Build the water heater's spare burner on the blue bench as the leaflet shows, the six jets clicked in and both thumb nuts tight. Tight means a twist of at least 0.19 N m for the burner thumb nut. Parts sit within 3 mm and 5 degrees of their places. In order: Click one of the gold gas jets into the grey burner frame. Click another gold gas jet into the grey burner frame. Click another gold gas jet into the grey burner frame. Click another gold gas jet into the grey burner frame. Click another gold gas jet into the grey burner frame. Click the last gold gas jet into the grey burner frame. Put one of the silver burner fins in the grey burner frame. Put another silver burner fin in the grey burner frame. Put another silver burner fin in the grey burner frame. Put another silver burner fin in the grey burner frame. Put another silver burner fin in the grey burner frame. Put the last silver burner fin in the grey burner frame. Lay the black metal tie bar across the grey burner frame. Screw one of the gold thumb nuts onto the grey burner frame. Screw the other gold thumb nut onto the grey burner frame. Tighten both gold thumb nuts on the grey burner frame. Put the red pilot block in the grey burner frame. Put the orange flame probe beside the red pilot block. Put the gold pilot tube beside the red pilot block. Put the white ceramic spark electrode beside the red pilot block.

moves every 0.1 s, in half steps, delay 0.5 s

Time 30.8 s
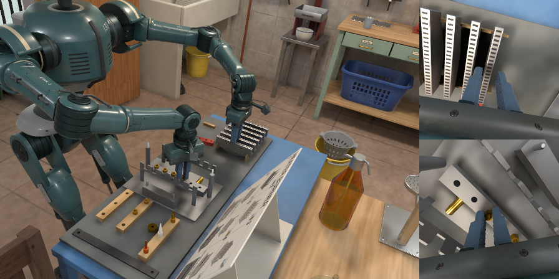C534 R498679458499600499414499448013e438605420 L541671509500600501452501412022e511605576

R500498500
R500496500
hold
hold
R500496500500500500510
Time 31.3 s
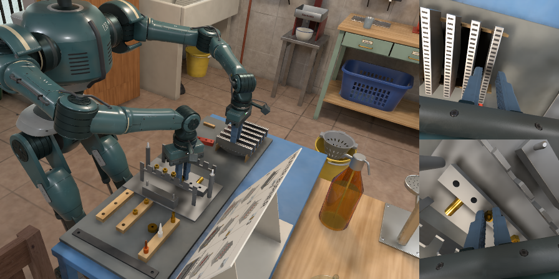C534 R498680458499600499414499448012e438605419 L542671509500600501452501412022e511605576

R500496500500500500507
hold
hold
R500488500
R500468498
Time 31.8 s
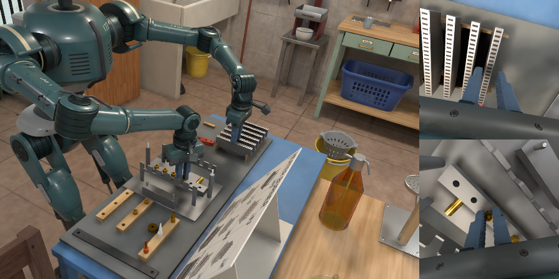C534 R498679458499600499414499448014e438605419 L542671509500600501452501412022e511605576

R493444493
R484428481
R473432468500508500503
R462454453500522500500
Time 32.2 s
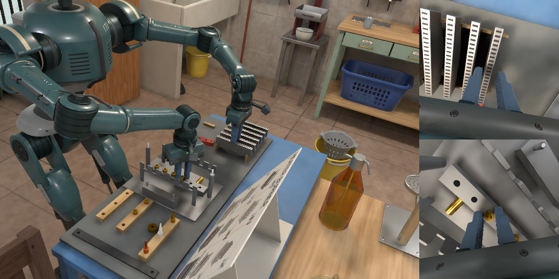C534 R498678458499600499414499448019e438604419 L542671509500600501452501412022e511605576

R451482442500532500500
R440506429500534502500
R433520421500534502500e425502448
R431526418500536500500e417500451
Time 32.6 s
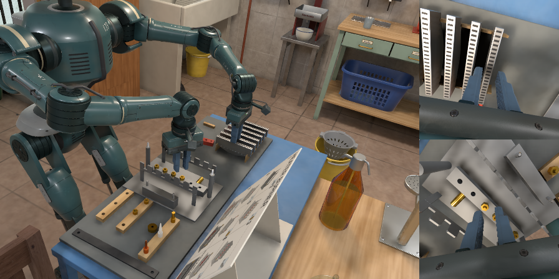C534 R494664455499600499413499451019e434597414 L542671509500600501452500412022e511605576

R435530421500534500500
R440538427500532500500
R453544444500526500500
R473546470
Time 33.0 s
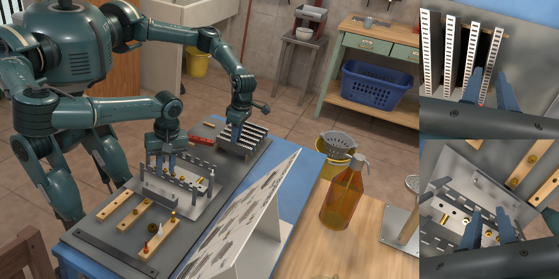C534 R481664440499600499404499473022e419596403 L542671509500600501452500412022e511605576

R489536489
R498518496
hold
hold
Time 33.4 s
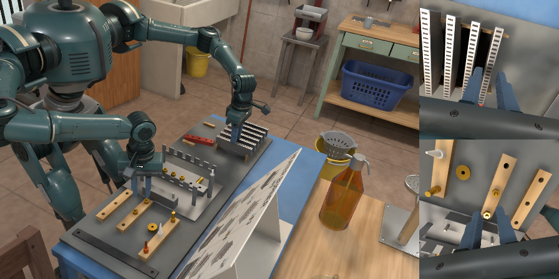C534 R468672425500600500400500497022e403598396 L542671509500600501452501412022e511605576

hold
R500512500
R500524500
R500528500
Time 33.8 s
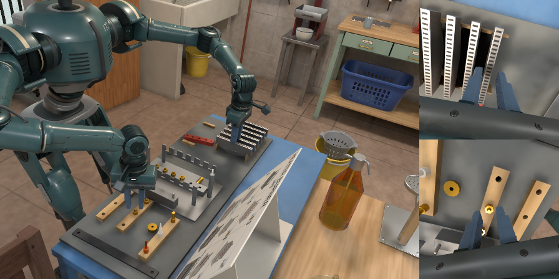C534 R467677424499600500400499498022e402600395 L542671509500600501452501412022e511605576

R500526502
R500514502
R500504500
hold
R500500500500500502477
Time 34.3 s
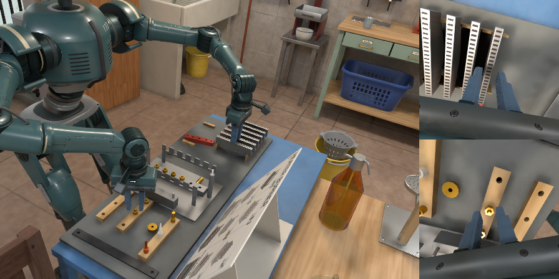C534 R467680424499600500400499498022e403602396 L542671509500600501452501412022e511605576

hold
hold
hold
R500490500
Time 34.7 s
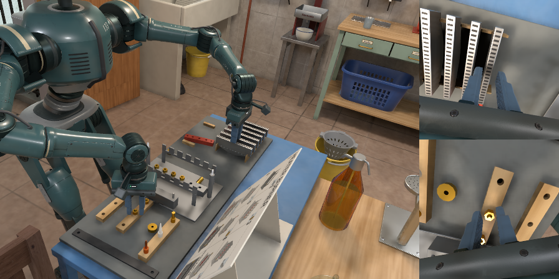C534 R467682424499600500400499498022e403603396 L542671509500600501452501412022e511605576

R500472500
R504448504
R513428511
R530428526500494500500
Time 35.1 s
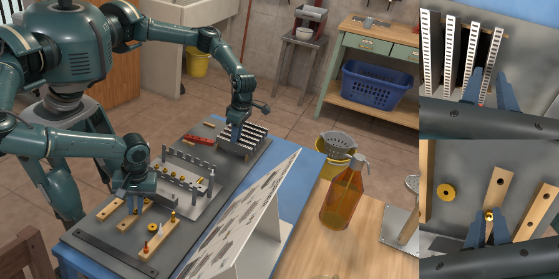C534 R467682424498600500400498498012e404603396 L542671509500600501452501412022e511605576

R548442542500480500500e550468520
R561458553500470500500
R571472560500468500500
R576482566500468500500
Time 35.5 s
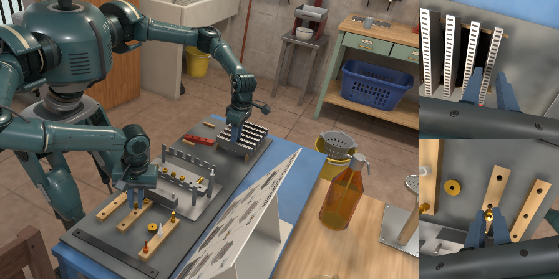C534 R468672425499600500400499498012e403599396 L542671509500600501452501412022e511605576

R578486568500468500500
R576494566500466498500
R567508558500466498500
R556530549500472498500
